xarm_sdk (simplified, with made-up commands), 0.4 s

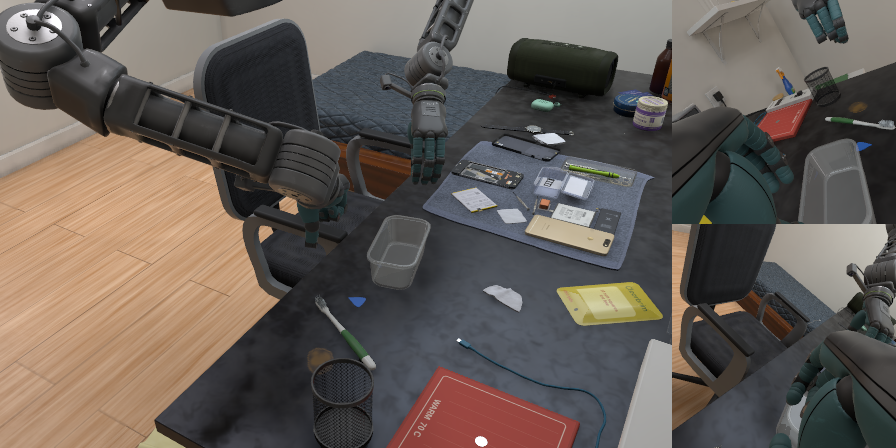R 340 -379 930, -6 12 -99, -22 97 13, 16, tips 17 25 106, 17 69 108, 6 43 74, -10 40 66. L 396 -86 895, 4 -31 -95, -43 85 -30, 35, tips 15 -21 124, 21 -72 125, 4 -72 125, -12 -73 122. Base. Camera 725 -1093 1467, -37 75 -54, 90 43 -2
right.set_servo_cartesian([340.2, -379.0, 929.8, 172.7, -2.1, -167.1])
right.set_gripper_position(146)
right.move_thumb(16.8, 24.6, 106.4)
right.move_index(17.2, 68.8, 107.8)
right.move_middle(6.2, 43.5, 74.5)
right.move_ring(-9.8, 40.2, 65.9)
left.set_servo_cartesian([396.1, -85.5, 895.1, -162.4, -5.6, -154.7])
left.set_gripper_position(313)
left.move_thumb(15.1, -21.4, 124.4)
left.move_index(21.0, -71.6, 125.1)
left.move_middle(4.1, -71.9, 125.4)
left.move_ring(-12.4, -72.6, 121.7)
base.move(0.0, 0.0, 0.0)

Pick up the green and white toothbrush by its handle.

right.set_servo_cartesian([387.2, -388.7, 872.7, 174.4, -12.8, -196.5])
right.set_gripper_position(147)
right.move_thumb(16.7, 24.7, 106.3)
right.move_index(16.7, 68.3, 107.1)
right.move_middle(6.1, 43.6, 74.2)
right.move_ring(-9.9, 39.5, 66.0)
left.set_servo_cartesian([388.6, -96.6, 861.4, -160.3, -1.6, -170.9])
left.set_gripper_position(314)
left.move_thumb(15.2, -21.0, 124.4)
left.move_index(20.9, -71.4, 125.7)
left.move_middle(4.1, -71.8, 125.4)
left.move_ring(-12.5, -72.3, 121.7)
base.move(-0.1, 0.0, 0.0)
